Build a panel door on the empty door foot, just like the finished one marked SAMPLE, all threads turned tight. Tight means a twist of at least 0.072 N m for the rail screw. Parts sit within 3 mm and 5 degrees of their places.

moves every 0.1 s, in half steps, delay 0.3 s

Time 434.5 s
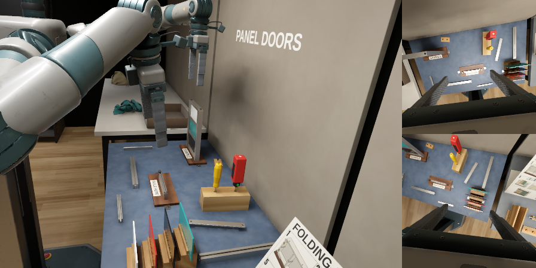C521 R473562413509597523537518409128e428536334 L497550525500600500525500403128e447494593

hold
hold
R494496501
R493496502
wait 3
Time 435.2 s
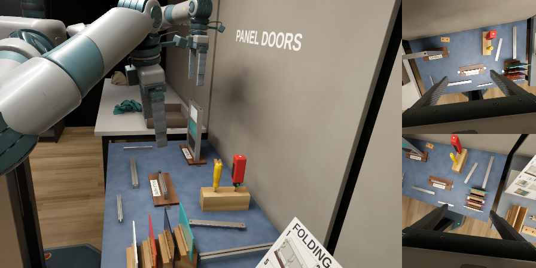C521 R473562413509597523537518409128e428536334 L497550525500600500525500403128e447494593

R515518507500500497460e509506507 L482518519500500500460
R536540513498502496460e521524512 L466538537500500500460
R558566520495504493460e538550523 L449564559499500502460
R573580527493504492460 L440578570499500502460
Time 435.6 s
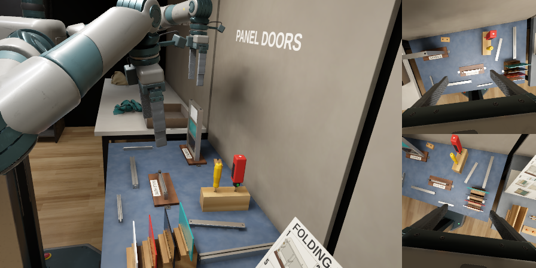C521 R474562413510597523537518409114e428536334 L497551525500600500525500403119e447494594

R579590529493504492461e552568541 L435586576499500502460
R581594526492504491500e544558537 L433586575499500502482
R580596522492504491500e540556539 L431588575500498503500
R579596519491506493500e541564542 L431588575
